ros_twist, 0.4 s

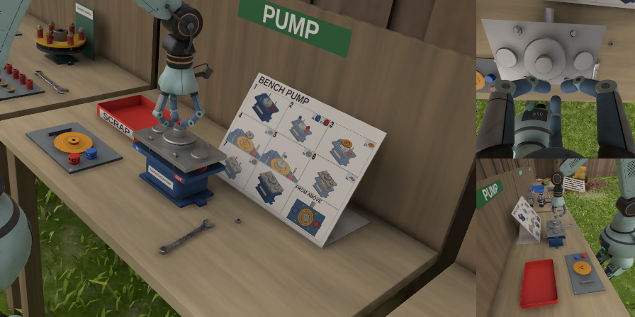R 421 -105 194, 1 -1 -100, -46 -89 1, 19, tips 0 -17 132, 15 9 132, -15 9 132. Base. Camera -324 -1022 758, 64 60 -48, 73 -68 12

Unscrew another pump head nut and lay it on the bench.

twist: {linear: {x: -0.049, y: 0.158, z: 0.003}, angular: {x: 0.02, y: 0.00, z: -1.87}}
gripper: {position: 0.018}
thumb: {thumb_x: 0.000, thumb_y: 0.000, thumb_z: 0.000}
index: {index_x: 0.000, index_y: 0.000, index_z: 0.000}
middle: {middle_x: 0.000, middle_y: 0.000, middle_z: 0.000}
cmd_vel: {linear: {x: 0.000, y: 0.000}, angular: {z: 0.000}}
